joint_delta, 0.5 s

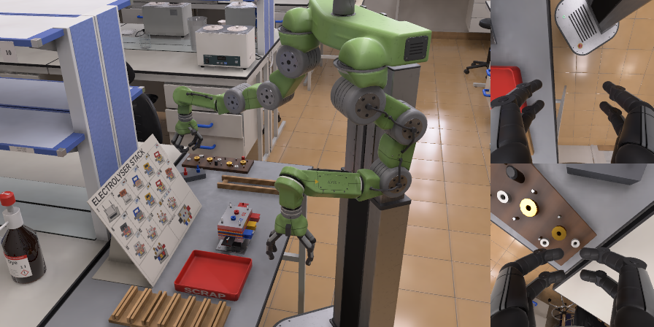R joints 57 34 25 28 30 -100 -38, 389 -678 58, 1 -5 -100, 98 21 -1, 21, tips 18 -18 131, 18 18 131, -18 19 131, -18 -18 131. L joints -2 -58 53 109 49 -132 16, 264 186 92, 0 -1 -100, -83 56 0, 93, tips 18 54 147, 18 -54 147, -18 -55 146, -18 55 147. Torso joints 827. Base. Camera 742 1336 1076, -25 -84 -48, -95 31 -4

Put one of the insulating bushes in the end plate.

R493516466499479547453501t500500500i500500500m500500500r500500500 L498501500499499500501501t500500500i500499500m500499500r500501500 B500500500
